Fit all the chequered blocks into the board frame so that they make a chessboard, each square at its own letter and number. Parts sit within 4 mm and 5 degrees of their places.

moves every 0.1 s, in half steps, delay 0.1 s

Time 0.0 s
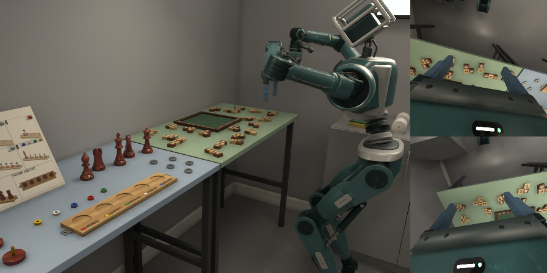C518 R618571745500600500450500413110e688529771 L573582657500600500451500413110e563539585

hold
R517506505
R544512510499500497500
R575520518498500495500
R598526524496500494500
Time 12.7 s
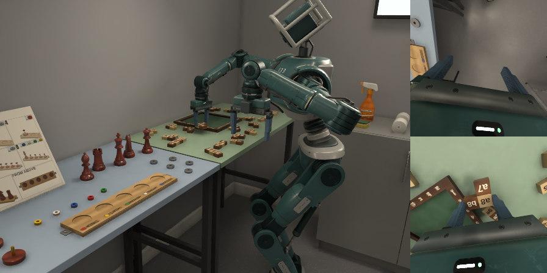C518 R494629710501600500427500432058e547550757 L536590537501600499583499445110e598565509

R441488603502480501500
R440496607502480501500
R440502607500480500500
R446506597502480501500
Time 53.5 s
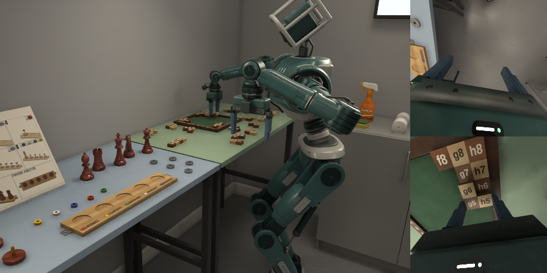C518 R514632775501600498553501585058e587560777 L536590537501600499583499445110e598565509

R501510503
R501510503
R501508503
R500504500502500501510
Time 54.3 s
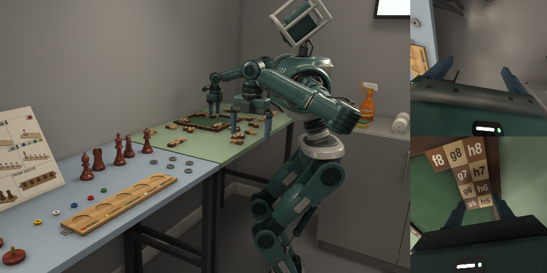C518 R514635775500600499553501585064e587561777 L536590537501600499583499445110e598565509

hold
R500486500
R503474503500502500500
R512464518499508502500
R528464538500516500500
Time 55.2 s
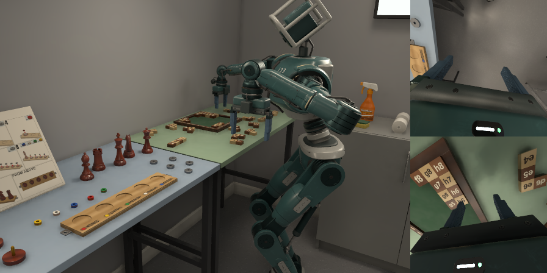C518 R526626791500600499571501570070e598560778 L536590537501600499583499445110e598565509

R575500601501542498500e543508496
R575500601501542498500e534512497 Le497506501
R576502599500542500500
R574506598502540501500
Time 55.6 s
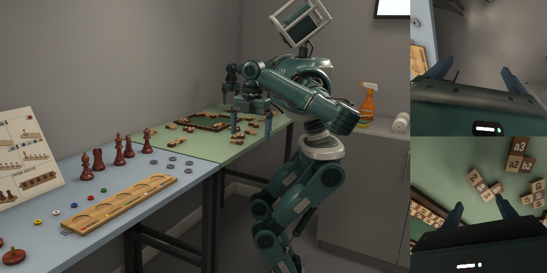C518 R542625813500600499590501544073e608562778 L536590537501600500583499445110e597566509

R567510589503536499500
R555510575501532498500
R537508550500522500500
R523506529502512501500
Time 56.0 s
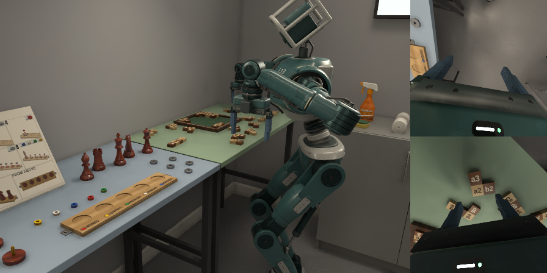C518 R556627831499600499598501519073e608562778 L536590537501600499583499445110e597566509

R510506513
R500506504
hold
hold
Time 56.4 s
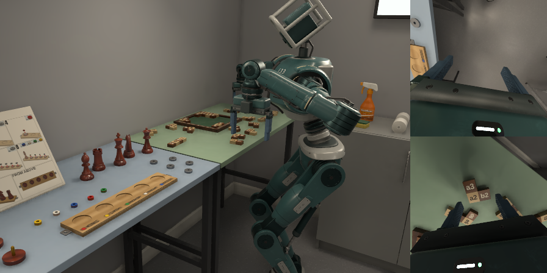C518 R558629834499600499599501516073e607562778 L536590537501600499583499445110e597566509

R501500498
hold
hold
R500508500
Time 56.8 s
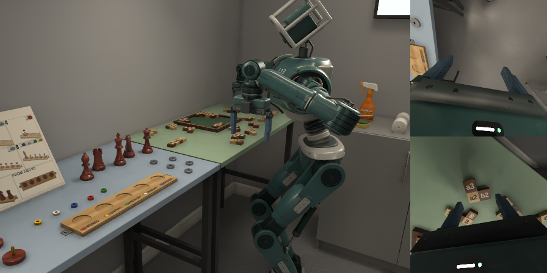C518 R558629833499600500599501516073e608562778 L536590537501600499583499445110e597566509

R501518498501500498500
R502524496
R502528496
R501526498
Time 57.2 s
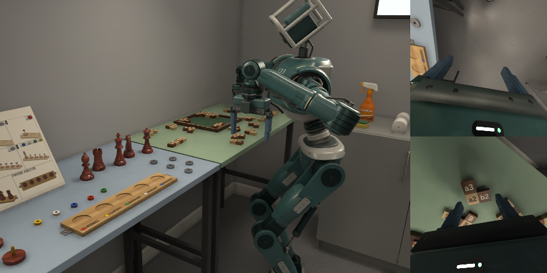C518 R558633833500600500599500516073e607562778 L536590537501600499583499445110e597566509

R500524500
R500516500
R500510500
hold
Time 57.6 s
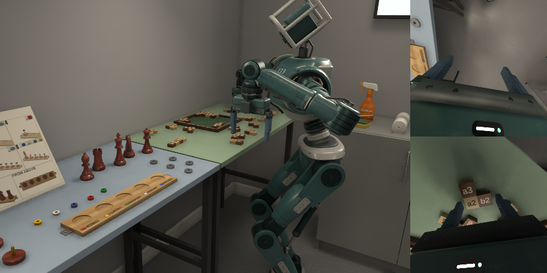C518 R558637833500600500599500516073e606562778 L536590537501600499583499445110e597566509

hold
R500500500500500500474
hold
hold
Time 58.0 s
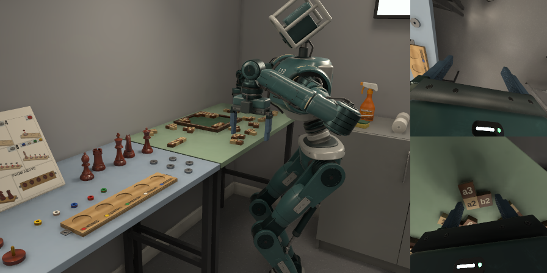C518 R558638833500600500599500516067e606562778 L536590537501600499583499445110e597566509

hold
hold
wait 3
R500488500
R497478497
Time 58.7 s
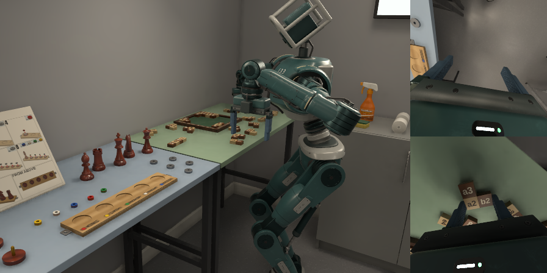C518 R558638833500600500599500516058e606562778 L536590537501600499583499445110e597566509

R490470478500496500500
R479466457498490499500
R466464425498484499500
R456468399500478500500
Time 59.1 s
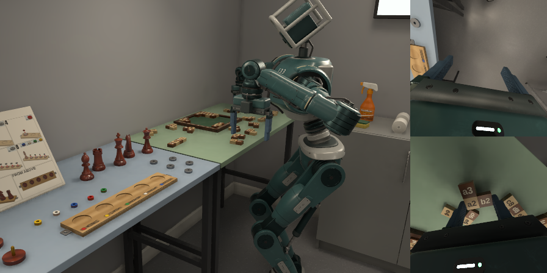C518 R556631828500600500598500520058e610562778 L536590537501600499583499445110e597566509

R450476386500474500500
R446486382498472499500
R444496381498472499500e491502501
R445500379498474499500e482504501
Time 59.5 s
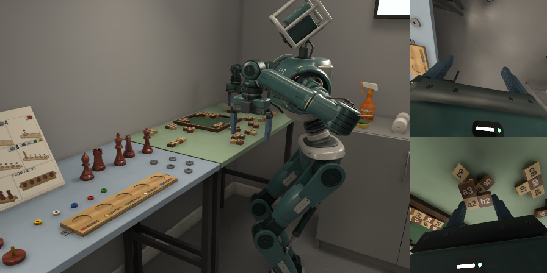C518 R545626805500600500593500537058e614561777 L536590537501600499583499445110e597566509

R447500378497474501500e471502503
R446500380497472501500e458498506
R445502379498472499500e444500505
R446502380498474499500e433500504
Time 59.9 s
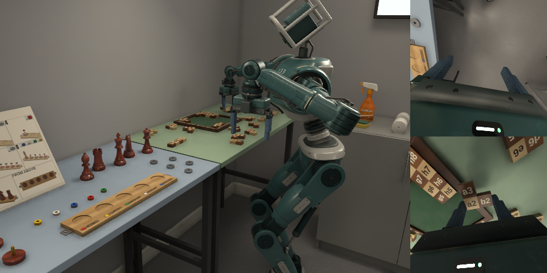C518 R534626778500600500583500556058e608561778 L536590537501600499583499445110e597566509

R445500379500474500500
R446500380500474500500
R447502382498472499500
R448504387497474501500e403496483
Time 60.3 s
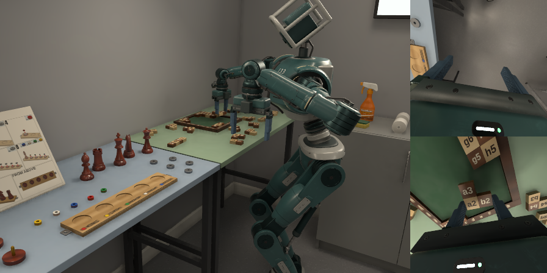C518 R522626752501600500570499571058e591561778 L536590537501600499583499445110e597566509

R453506396499476502500e407494478
R459506411499480502500
R472506438500486500500
R484504465500492500500
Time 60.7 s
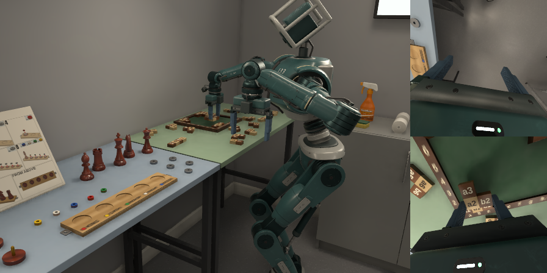C518 R512627729500600500556500583058e572561773 L536590537501600499583499445110e597566509

R495506485
R499508497
R500508500
R500506500
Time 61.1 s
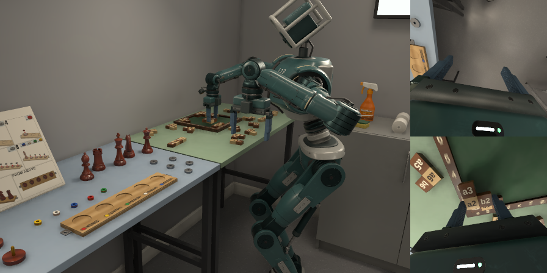C518 R510629724500600500553500585058e567561771 L536590537501600499583499445110e597566509

hold
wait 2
R499500502
R499504502
R499506502
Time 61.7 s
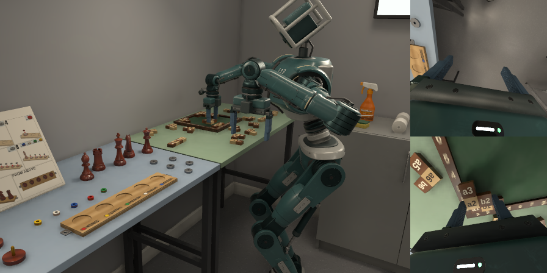C518 R510629725500600500553500585058e567562771 L536590537501600499583499445110e597566509

R499508502
R499508502
R500506500
R501506498
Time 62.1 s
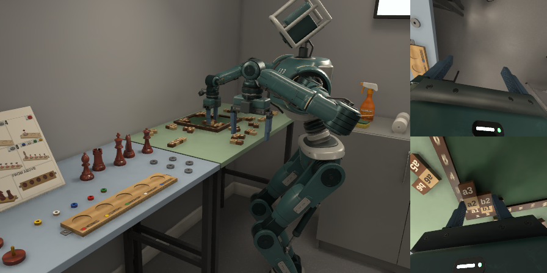C518 R510631725501600500554500584058e567562771 L536590537501600499583499445110e597566509

R503506499
R503508499
R500508500
R500510500
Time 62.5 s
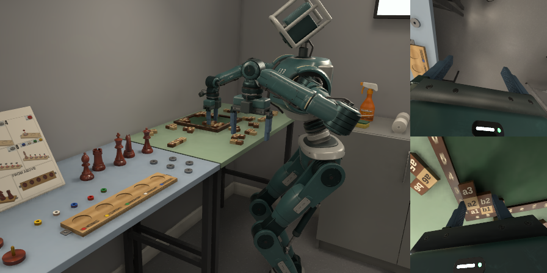C518 R510632725500600500554500584058e567563771 L536590537501600499583499445110e597566509

R501510498
R499508497
R499506497
R500504500499500502510
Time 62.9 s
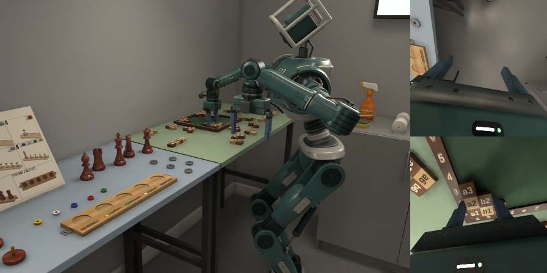C518 R510634724500600500554500584058e567563771 L536590537501600499583499445110e597566509

R500500500499500502506
R500500500
hold
hold
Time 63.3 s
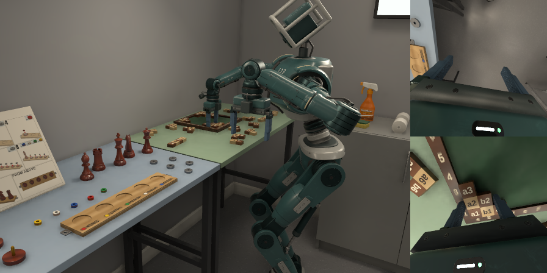C518 R510635724500600500554501584064e567563771 L536590537501600499583499445110e597566509

hold
R500486500
R499472497500498500500
R488464482500486500500
R475462461501470498500
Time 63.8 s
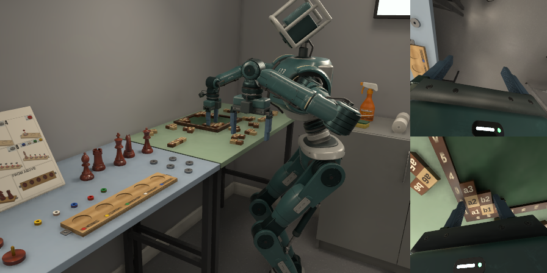C518 R510632724500600500553501585064e567563771 L536590537501600499583499445110e597566509

R454470433501450498500
R441484412500434500479e410490445
R433494402500424500500e407490428
R431498397500420500500
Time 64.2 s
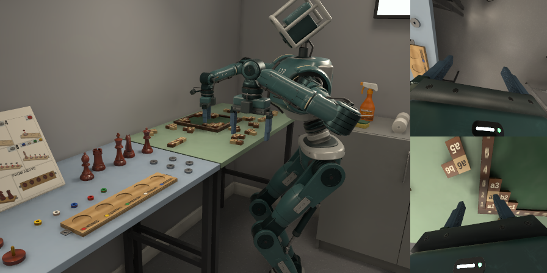C518 R501626711500600500520500598060e554561763 L536590537501600499583499445110e597566509

R429498396500420500500
R431500397500420500500
R429502394499420502500
R431506397499422502500
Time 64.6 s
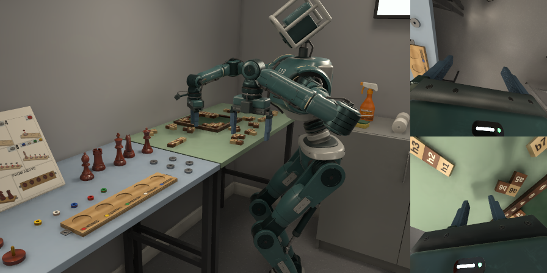C518 R486626688501600500461500592043e535561744 L536590537501600499583499445110e597566509

R437508408500428500500
R446510421500438500500
R463510448499458502500
R479508472499476502500
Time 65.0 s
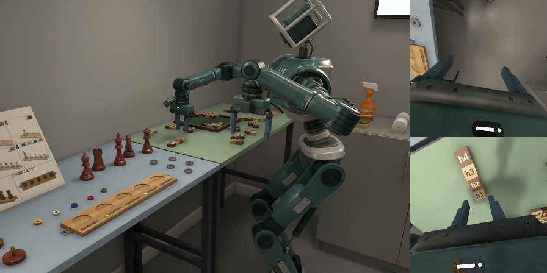C518 R472627668502600501419501559043e524563720 L536590537501600499583499445110e597566509

R489508489
R496506498499498502500
R499504502
hold
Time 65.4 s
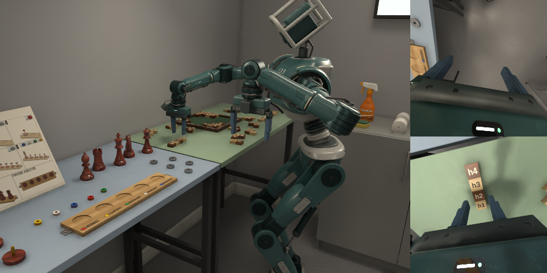C518 R470629664501600501413501549043e523564715 L536590537501600499583499445110e597566509

hold
hold
R500508500
R499516502
R501524503
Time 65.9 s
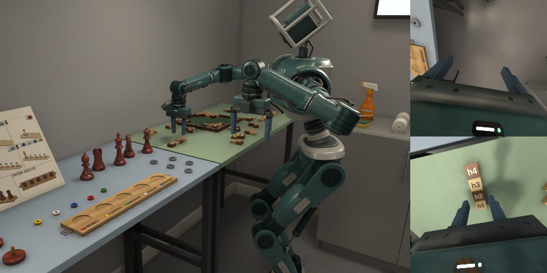C518 R469630664500600500413500550043e523565715 L536590537501600499583499445110e597566509

R502528501498500499500
R502528501
R500524500
R500516500
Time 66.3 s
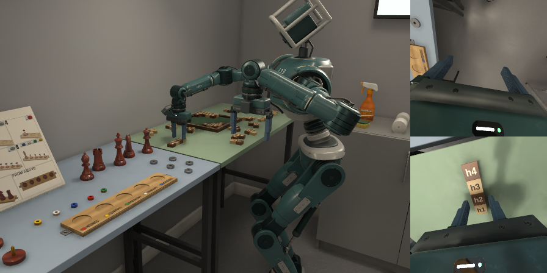C518 R470635664501600500413501550043e523568715 L536590537501600499583499445110e597566509

R500510500
hold
hold
R498500499500500500474
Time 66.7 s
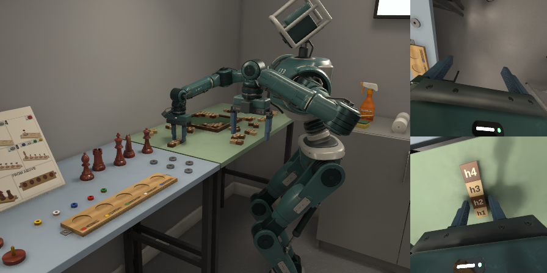C518 R470638664501600500413501550043e524569715 L536590537501600499583499445110e597566509

hold
R500500500
hold
hold
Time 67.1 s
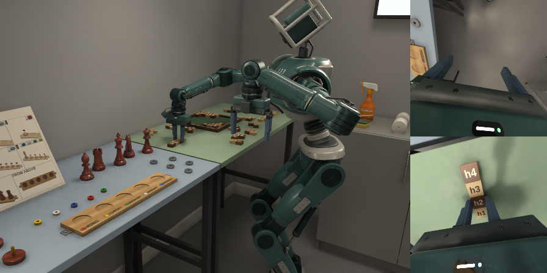C518 R470638664501600500413501550029e523569715 L536590537501600499583499445110e597566509

hold
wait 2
R500488500
R503476503500502500500
R512466518500512500500
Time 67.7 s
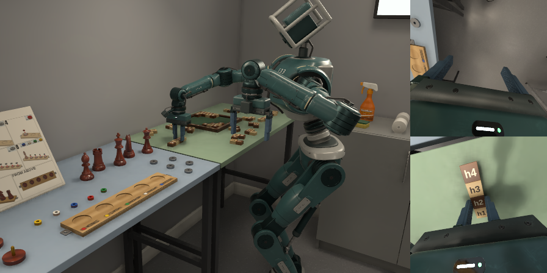C518 R470636664501600500413501550028e523569715 L536590537501600499583499445110e597566509

R527464539500522500500
R546464567500536500500
R560466590500550500500
R569474603498556499500
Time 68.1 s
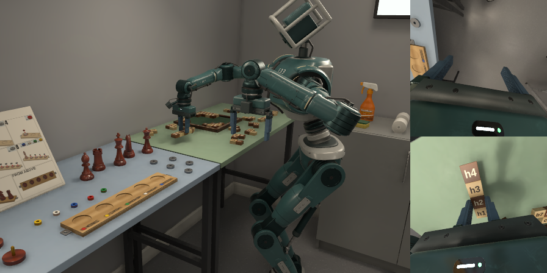C518 R477628675500600500425500567028e526564727 L536590537501600500583499445110e597566509

R572486606499558497500e564480611
R572496606501560498500
R572498606501560498500
R572500608501558498500
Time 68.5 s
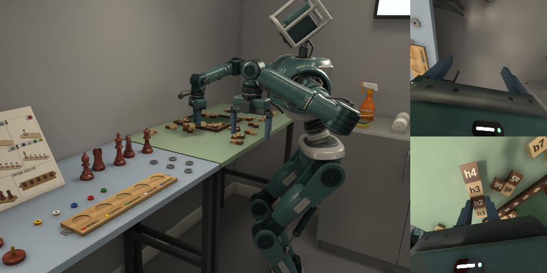C518 R492625698499600499461500592028e541560751 L536590537501600500583499445110e597566509

R572500608501558498500
R572502606501560498500
R572502606501560498500
R572500608500558500500
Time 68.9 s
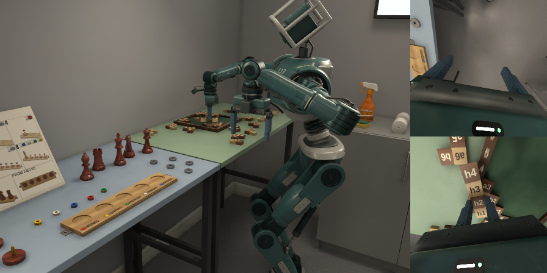C518 R508625722500600500506500600028e562560769 L536590537501600500583499445110e597566509

R569500605500556500500
R564500594501552498500
R555502580501544498500
R538502555501530498500
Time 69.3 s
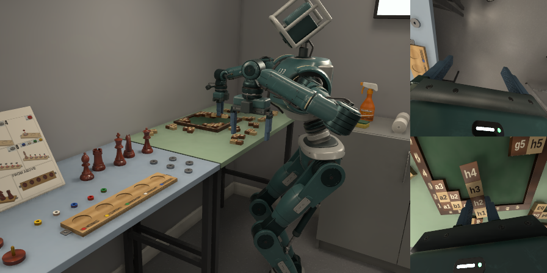C518 R522625743500600500545500589028e587561777 L536590537501600500583499445110e597566509

R520500530500516500500
R507498514500508500500
hold
R500500500
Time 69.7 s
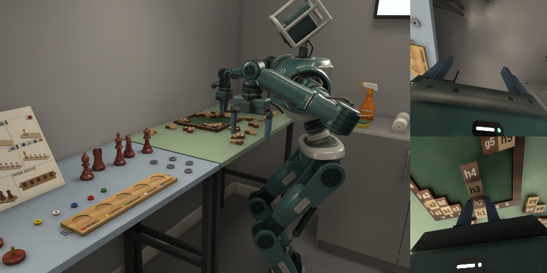C518 R527625750500600500555500583028e596561778 L536590537501600499583499445110e597566509

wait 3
B499498500
B496491500
B491483501
B487476502
